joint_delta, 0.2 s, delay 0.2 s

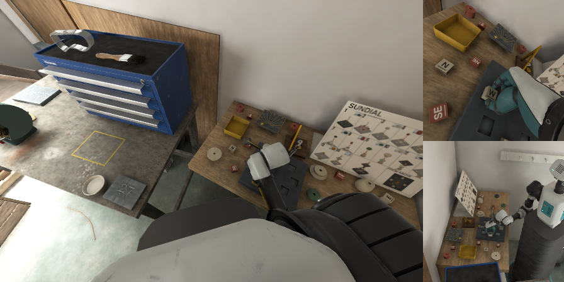R joints -18 13 129 -9 -88 54, 314 -317 58, -1 14 -99, 68 -72 -11, 16, tips 16 25 124, 15 66 125, 7 45 63, -10 43 56, -22 42 51. Torso joints 437. Base. Camera 60 -21 679, 55 -14 -82, -25 -97 0

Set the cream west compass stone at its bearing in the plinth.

R514404469358536421485t501520494i503482494m500499500r500500500l501499501 B500500500
